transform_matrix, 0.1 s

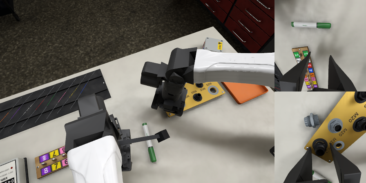R 429 -25 38, -1 0 -100, -76 -65 0, 51. L 322 209 101, 1 -1 -100, -88 48 -1, 51. Camera 241 217 612, 42 -23 -88, -52 -85 -3
right matrix: 0.646 -0.764 -0.005 0.429 -0.764 -0.646 -0.001 -0.025 -0.003 0.005 -1.000 0.038; gripper: 0.051
left matrix: -0.475 -0.880 0.009 0.322 -0.880 0.475 -0.008 0.209 0.003 -0.012 -1.000 0.101; gripper: 0.051

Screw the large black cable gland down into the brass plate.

right matrix: 0.646 -0.763 -0.009 0.427 -0.763 -0.646 -0.004 -0.026 -0.003 0.009 -1.000 0.033
left matrix: -0.476 -0.880 0.011 0.322 -0.880 0.475 -0.008 0.209 0.002 -0.013 -1.000 0.101
